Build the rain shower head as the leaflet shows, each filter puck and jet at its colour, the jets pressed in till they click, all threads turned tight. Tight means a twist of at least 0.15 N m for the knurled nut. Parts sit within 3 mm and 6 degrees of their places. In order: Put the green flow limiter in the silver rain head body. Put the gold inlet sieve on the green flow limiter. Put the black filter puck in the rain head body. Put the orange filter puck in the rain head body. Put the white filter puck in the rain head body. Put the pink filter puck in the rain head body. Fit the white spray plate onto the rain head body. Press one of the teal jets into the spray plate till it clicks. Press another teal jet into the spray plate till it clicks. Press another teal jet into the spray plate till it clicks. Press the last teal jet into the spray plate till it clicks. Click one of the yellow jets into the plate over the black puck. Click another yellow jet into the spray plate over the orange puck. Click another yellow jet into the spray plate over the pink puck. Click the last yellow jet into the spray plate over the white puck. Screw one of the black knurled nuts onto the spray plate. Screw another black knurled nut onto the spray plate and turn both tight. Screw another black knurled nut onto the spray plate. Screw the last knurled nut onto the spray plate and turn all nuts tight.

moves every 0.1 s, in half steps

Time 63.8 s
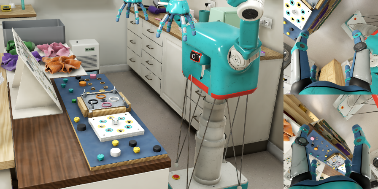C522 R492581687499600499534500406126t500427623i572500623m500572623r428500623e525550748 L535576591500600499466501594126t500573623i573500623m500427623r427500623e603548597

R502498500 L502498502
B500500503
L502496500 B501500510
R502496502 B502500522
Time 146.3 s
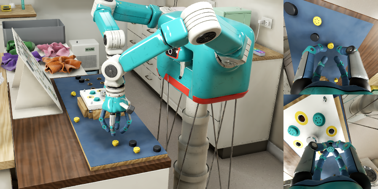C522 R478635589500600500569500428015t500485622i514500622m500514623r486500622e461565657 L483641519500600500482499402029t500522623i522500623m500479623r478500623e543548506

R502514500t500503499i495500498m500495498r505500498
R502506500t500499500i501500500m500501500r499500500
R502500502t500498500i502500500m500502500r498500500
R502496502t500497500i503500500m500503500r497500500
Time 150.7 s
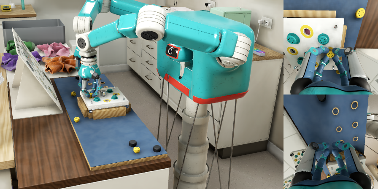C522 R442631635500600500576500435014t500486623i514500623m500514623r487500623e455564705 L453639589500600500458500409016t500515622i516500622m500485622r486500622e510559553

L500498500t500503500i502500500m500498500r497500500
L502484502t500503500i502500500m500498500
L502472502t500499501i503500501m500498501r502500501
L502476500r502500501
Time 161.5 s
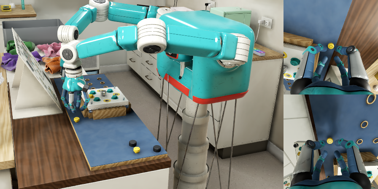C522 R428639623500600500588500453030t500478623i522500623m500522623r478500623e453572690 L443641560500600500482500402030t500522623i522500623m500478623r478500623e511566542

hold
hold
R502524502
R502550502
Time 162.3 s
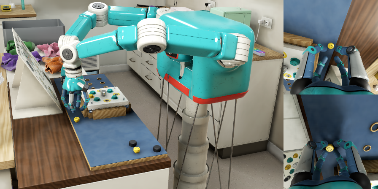C522 R428649623500600500588500453025t500481623i519500623m500519623r481500623e452578690 L443641560500600500482500402030t500522623i522500623m500478623r478500623e511566542

Rt500503499i495500498m500495498r505500498
R500496500t500516492i477500487m500477487r523500487
R502484500t500506497i491500496m500491496r509500496
R506470499t500515492i478500487m500479488r522500487
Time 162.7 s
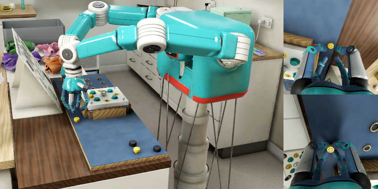C522 R428648623500600500588500453016t500485622i514500622m500514622r485500622e452577689 L443641560500600500482500402030t500522623i522500623m500478623r478500623e511566542

R523458491t500524484i467500474m500468475r533500474
R542452480i466500473
R558446469t500522485i469500476m500470477r531500477
R570446464t500520486i471500478m500471479r529500479
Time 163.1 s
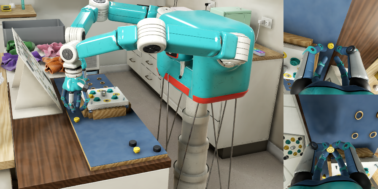C522 R438638619500600500588500453014t500486622i513500622m500514621r486500622e453572689 L443641560500600500482500402030t500522623i522500623m500478623r478500623e511566542

R575450461t500519488i472500480m500473481r528500481e507466477
R577456461e508468471
R577468461e508478469
R574480463i473500481m500473482r527500481e507484467
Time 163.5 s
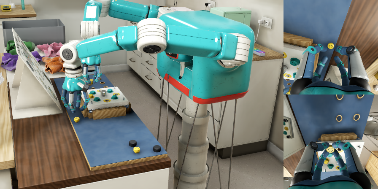C522 R454631610500600500588500453014t500486622i513500622m500514621r486500622e454565683 L443641560500600500482500402030t500522623i522500623m500478623r478500623e511567542

R560492471
R546498479
R525500488
hold
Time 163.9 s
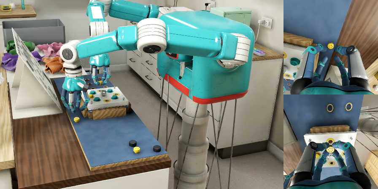C522 R462631606500600500588500453014t500486622i513500622m500514622r486500622e455564677 L443640560500600500482500402030t500522623i522500623m500478623r478500623e511566542

hold
hold
R500512502
R500526502
R502530502
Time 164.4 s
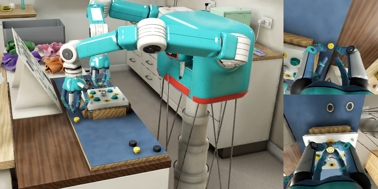C522 R462633606500600500588500453014t500486622i513500622m500514622r486500622e455566677 L443640560500600500482500402030t500522623i522500623m500478623r478500623e511566542

R502522502t500514492i479500487m500479488r521500488
R502512502t500505498i492500497m500492497r508500497
R502506502t500499500i501500500m500501500r499500500
Rt500498500i502500500m500502500r498500500
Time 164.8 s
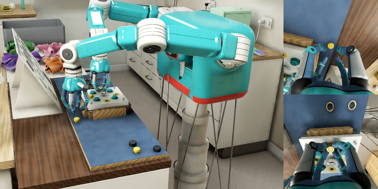C522 R462637606500600500588500453016t500485622i514500623m500515622r485500622e454568677 L443641560500600500482500402030t500522623i522500623m500478623r478500623e511566542

R502496500t500497499i503500499m500503499r497500499 L502502500
R502484500t500497499i503500499m500503499r497500499 L502524500
R502472500t500503501i497500501m500497501r503500501 L502546500
R502476500t500502501i498500501m500498501r502500501 L502546500
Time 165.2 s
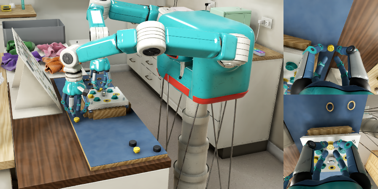C522 R462636606500600500588500453023t500482622i517500622m500518622r482500622e455567677 L443644560500600500482500402030t500522623i522500623m500478623r478500623e510570542

Rt500503501i497500501r503500501 L500534502t500496500i495500500m500504500r504500500
R502498500t500504500i495500500m500496500r505500500 L502518502t500495500m500505500r505500500
R500504502t500504500i496500500m500496500 L502508502t500495500i494500500m500505500r505500500
R502514502t500505498i492500496m500492497r508500496 Lt500497499i495500498m500505498r505500498
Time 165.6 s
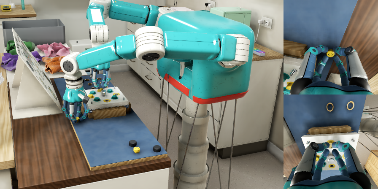C522 R462634606500600500588500453013t500487623i513500623m500513623r487500623e455567677 L443651560500600500482500402021t500517623i517500623m500482623r482500623e509573543

R502520500t500517489i474500482m500475483r525500483 Lt500487493i480500489m500520489r520500489
R502518500t500504498i493500497m500493497r507500497e500504498 L502488500t500496498i493500497m500506497r506500497
R502518502i493500497 L502478500t500489495i483500492m500516492r516500492
R502508502t500496503i495500499m500502502r504500499 L500468500t500481488i472500481m500527482r528500481
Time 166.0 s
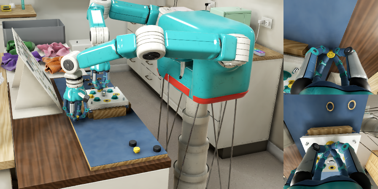C522 R462636606499600499588500453000t500493620i511500622m500505620r489500621e455567677 L443649560500600500482500402016t500515622i515500622m500485622r485500622e510572542

R502498502t500495502i499500500m500505502r500500501 L500460502t500475483i466500472m500533474r534500473e505470503
R502484502t500494502i503500501m500508503r497500501 L511450508500506500500t500477485i468500475m500532476r532500476
R499472506t500492502i507500501m500510503r494500501 L525440519500512502500t500479486i469500477m500530478r530500478
R488470528500494500500t500486501i515500501m500516502r486500501 L543436530500514502500i470500478
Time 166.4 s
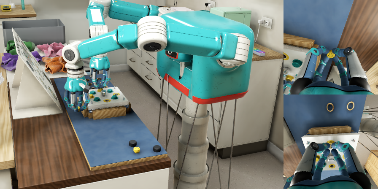C522 R461633607500600500588500453013t500487622i513500623m500512622r487500622e455566677 L445640562500600500478500402014t500514622i514500622m500486622r486500622e512563541

R476480556500486500500t500488501r487500501 L554440539500514500500t500480487m500529479r529500479
R465492580500482500500 L562458550500514500500i471500479m500529480
R460498591500482500500e499498589 L569476555500514500500m500528480r529500480
R459500593500482500500e505496590 L572490552500514498500
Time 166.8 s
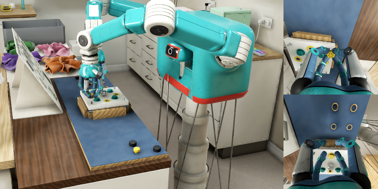C522 R454631622500600500593500463037t500475623i525500623m500525623r475500623e454565693 L458631572499600500468500405014t500514622i514500622m500486622r486500622e517550539

R459504593500482500500 L565496547500514498500
R457508593500482500500 L552504537500514500500
R457508593500482500500t500502499i499500499m500498499r502500499 L536506527500514500500
R457510591500482500500t500502500i498500500m500499500r502500500 L520504515
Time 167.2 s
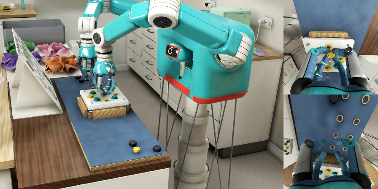C522 R445633642500600500597500476037t500475623i525500623m500525623r475500623e457566712 L469632580500600500459500409014t500514622i514500622m500486622r486500622e520545539

R458512589500482500500t500501500m500499500
R462516586500482500500e525504561
R465516580500482500500e523502549
R473514563502482500500
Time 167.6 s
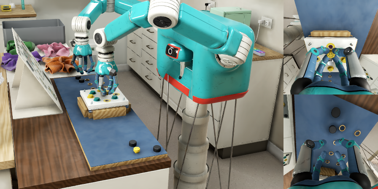C522 R436637660500600499599500490035t500476623i524500623m500524623r476500623e462567726 L470632581500600500458500409014t500514622i514500622m500486622r486500622e519545540

R480514543500484500500
R491508523500490500500
hold
R502498502
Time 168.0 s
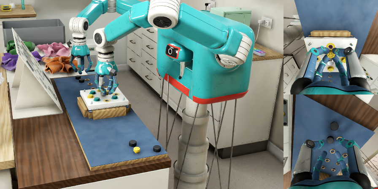C522 R433639666500600500600500498035t500476623i524500623m500524623r476500623e464568729 L470632581500600500458500409014t500514622i514500622m500486622r486500622e519545540

hold
L502500500
L504512499
L504526499
L502528502
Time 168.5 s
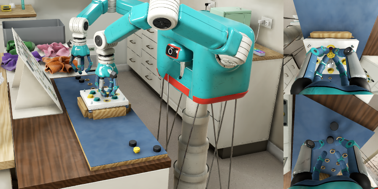C522 R433639666500600500600500497035t500476623i524500623m500524623r476500623e464568729 L470635581500600500458500409014t500514622i514500622m500486622r486500622e519546540

L500522502t500485492i477500486m500522487r522500487
L502512502t500495497i492500496m500508496r508500496
L502506500t500501500i501500500m500499500r499500500
Lt500502500i502500500m500498500r498500500
